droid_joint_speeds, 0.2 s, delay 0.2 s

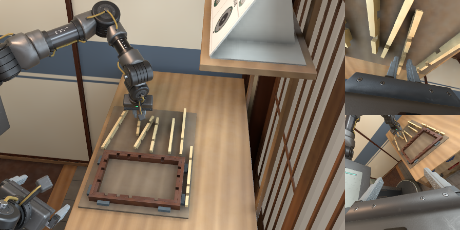R joints 95 38 -73 102 -59 39 -84, 481 -71 1113, -23 78 -59, 93 -1 -38, 110. L joints 113 63 -141 105 -78 -8 -118, 379 585 838, -15 35 -93, -92 -39 0, 22. Torso joints 686. Base. Camera 953 -467 1804, -29 72 -63, 92 40 3

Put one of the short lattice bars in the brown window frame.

[0.00, 0.00, 0.00, -0.01, 0.00, 0.00, -0.01, 0.00, -0.02, -0.01, 0.00, -0.02, 0.02, 0.00, 0.00, 0.80, 0.000, 0.000, 0.000, 0.00]
